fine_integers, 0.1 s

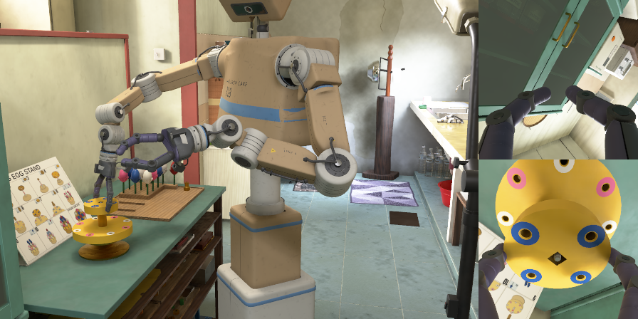R 473 -295 174, 21 4 -98, -16 99 0, 105, tips 0 -62 147, 0 59 147. L 517 328 467, 99 4 -14, -10 85 -52, 16, tips 0 16 146, 0 -16 147. Base. Camera 733 1331 691, -42 -88 -23, -90 43 -1
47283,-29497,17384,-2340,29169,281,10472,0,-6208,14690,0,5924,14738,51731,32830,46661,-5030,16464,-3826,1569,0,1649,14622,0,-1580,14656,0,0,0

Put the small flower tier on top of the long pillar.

47418,-29472,16536,-2688,29140,276,8986,0,-2237,14522,0,94,13654,51741,32840,46634,-5027,16468,-3818,1568,0,1657,14623,0,-1585,14652,1,11,1
